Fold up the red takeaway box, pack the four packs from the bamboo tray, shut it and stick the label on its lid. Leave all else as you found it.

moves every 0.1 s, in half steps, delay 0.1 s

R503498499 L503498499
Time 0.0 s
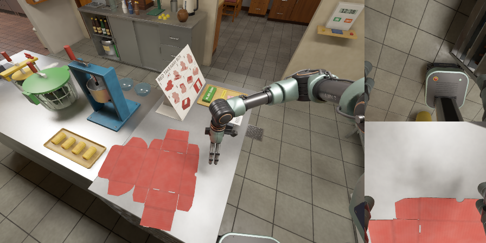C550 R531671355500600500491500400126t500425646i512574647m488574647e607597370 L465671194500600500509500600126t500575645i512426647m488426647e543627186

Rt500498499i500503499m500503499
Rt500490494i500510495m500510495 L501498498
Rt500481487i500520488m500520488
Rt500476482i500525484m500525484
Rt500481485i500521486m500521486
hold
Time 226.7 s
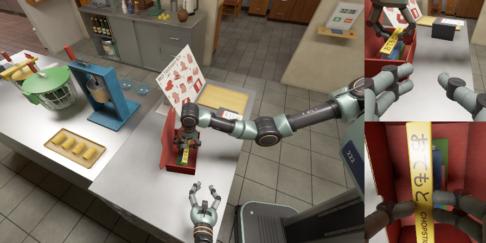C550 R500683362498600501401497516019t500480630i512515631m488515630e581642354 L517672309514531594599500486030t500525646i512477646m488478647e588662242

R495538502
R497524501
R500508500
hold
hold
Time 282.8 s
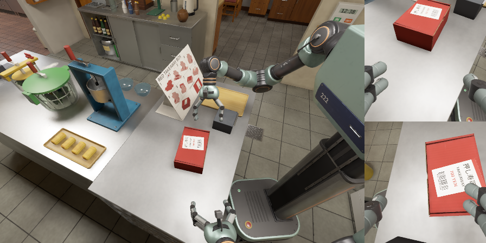C550 R528650383500580440405518524099t500442646i512558647m488557647e598637431 L520663290489559580599501513098t500558646i512443647m488443647e604641252

hold
hold
hold
hold
R504498500 L504498500
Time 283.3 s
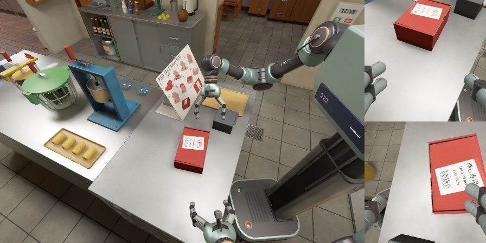C550 R528650383501580439405519524100t500441646i512558647m488558646e599636434 L519663290489559580599500513099t500559645i512443647m488443647e604641252

R504498500
L503498499
hold
R502498501
hold
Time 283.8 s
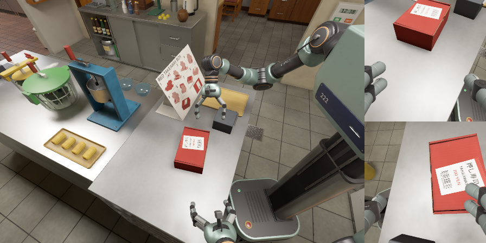C550 R528650383501579439405519524100t500441646i512558647m488558646e599636434 L520663290489559580599500513099t500559645i512443647m488443647e604641252

hold
hold
L503498499
hold
hold
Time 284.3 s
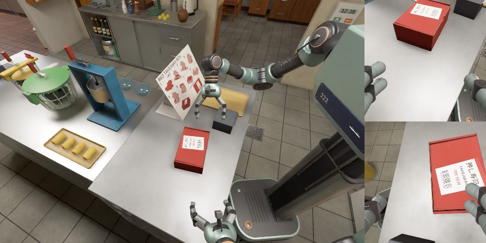C550 R528650384501579439405519524100t500441646i512558647m488558646e599636434 L520663290489559580599501513099t500559645i512443647m488443647e604641252

done
